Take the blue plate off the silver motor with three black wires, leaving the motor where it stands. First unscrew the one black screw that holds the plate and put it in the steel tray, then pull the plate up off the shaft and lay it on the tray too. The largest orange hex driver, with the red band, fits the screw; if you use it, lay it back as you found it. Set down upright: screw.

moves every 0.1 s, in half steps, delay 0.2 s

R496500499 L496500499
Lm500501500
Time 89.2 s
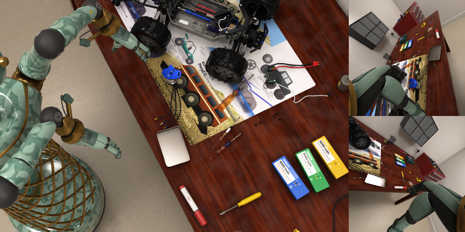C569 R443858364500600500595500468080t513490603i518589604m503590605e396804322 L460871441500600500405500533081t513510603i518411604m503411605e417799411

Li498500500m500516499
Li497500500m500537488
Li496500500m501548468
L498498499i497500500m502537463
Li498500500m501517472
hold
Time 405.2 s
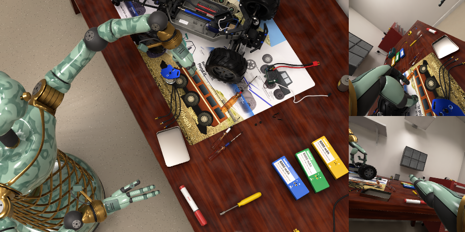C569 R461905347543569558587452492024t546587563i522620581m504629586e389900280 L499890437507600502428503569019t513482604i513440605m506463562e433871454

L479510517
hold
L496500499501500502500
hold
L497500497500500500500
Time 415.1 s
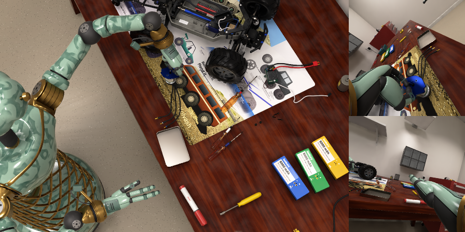C569 R461905347543569558587452492024t546587563i522620581m504629586e389900280 L491907443500600500431500572000t515468590i516455591m505463556e427882465

L496498499i500502500
L496496499i500501500
Lm500500501
Lt499499499i500502499
hold
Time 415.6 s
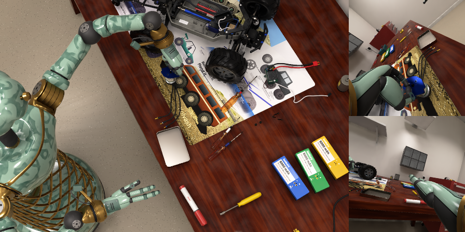C569 R461905347543569558587452492024t546587563i522620581m504629586e389900280 L491906444500600500431499572000t515467590i516455591m505463556e427882465

Lt499499500
hold
Lt500499500
hold
hold
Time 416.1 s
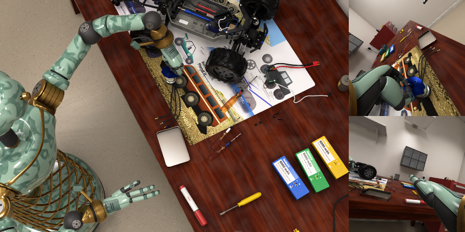C569 R461905347543569558587452492024t546587563i522620581m504629586e389900280 L491906444500600500431500572000t514467590i516456591m505464557e427882465

hold
Lt499500500i500500501
Lt500502500i500498500
Lt500503500i500497500
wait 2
Lt500505500i499494500m500500501
Lt500504501i498493500m500500503
Li499494500m500500504
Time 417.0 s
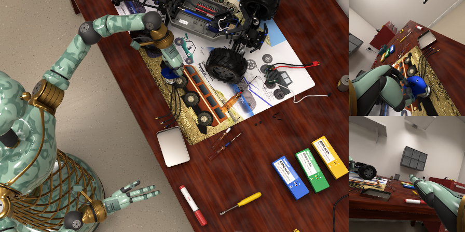C569 R461905347543569558587452492024t546587563i522620581m504629586e389900280 L491906444500600500431499572000t514470590i516453591m505463557e427882465

Li499498500m500500504
hold
Li500501500
Lm500500501
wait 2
L496500499493500494500t500499499i500501500
L496500499489500489500t500498498i500502499m500500498
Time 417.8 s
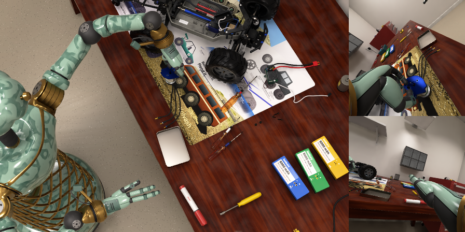C569 R461905347543569558587452492024t546587563i522620581m504629586e389900280 L491906444500600500431500572006t514474591i515447591m505464562e427882465

Lt500500499i500501500m500499500
Lt500499499i500502499m500500499
Lm500500498
hold
L498502499t500499500i500501500m500500497
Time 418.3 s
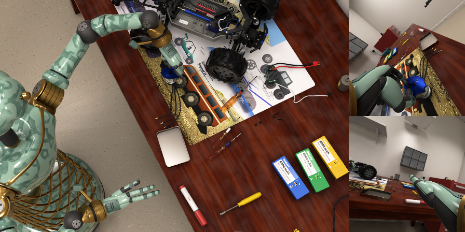C569 R461905347543569558587452492024t546587563i522620581m504629586e389900280 L491906444505600495431507572005t514473590i515448591m505463561e425884467

Lt500501501i500500501m500500503
L496502499t500499500i500501500m500500502
Lt500499501i500500501m500500503
Lt501499500i500502499
Lt501499500m500500499
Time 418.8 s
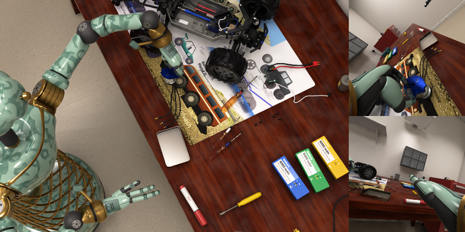C569 R461905347543569558587452492024t546587563i522620581m504629586e389900280 L492907444505600495431507572003t514472589i515450591m506464561e425884467

Lt501499500m500500498
Lt500500501i500499501m500500501
hold
Lt500501502
Lt500497501i500504500
Lt500496500
Lt500496500i500505500
Lt500496500i500500501
Lt500500499i500501499
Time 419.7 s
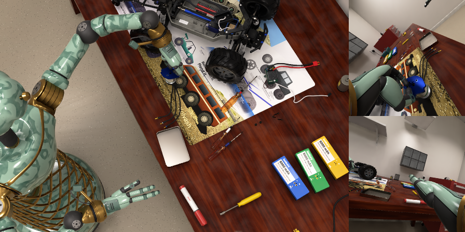C569 R461905347543569558587452492024t546587563i522620581m504629586e389900280 L491907444504600495431506572000t514469590i515452592m506464562e425884467

Lt501499499i501502499m500500498
Lt501499499i501503499m500500497
hold
Lm500500497
hold
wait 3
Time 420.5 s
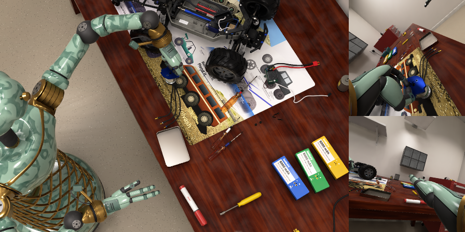C569 R461905347543569558587452492024t546587563i522620581m504629586e389900280 L492907443504600495431506572000t515469590i516454591m506464558e425884467

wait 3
L496500499
L496498499
hold
L498496499
hold
L496496499
Lt500498499i500502499m500499499
hold
hold
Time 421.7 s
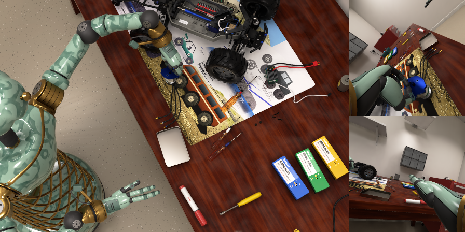C569 R461905347543569558587452492024t546587563i522620581m504629586e389900280 L491906443504600495431506572000t515468590i516454592m506464558e425884467

L498498499
hold
hold
L496498499
hold
hold
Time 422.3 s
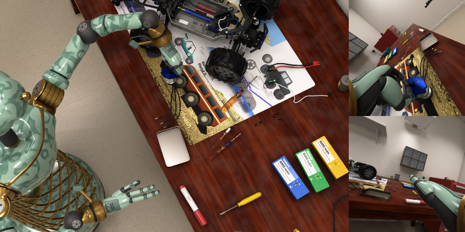C569 R461905347543569558587452492024t546587563i522620581m504629586e389900280 L492906444504600495431506572000t515468590i516454592m506463557e425884467

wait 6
Lt500499500
Li500501500
Lt500501500i500499500
Lt500503500i500498500
Lt500504500i500496500
Li500496500
Lt500502500i499496500m500500502
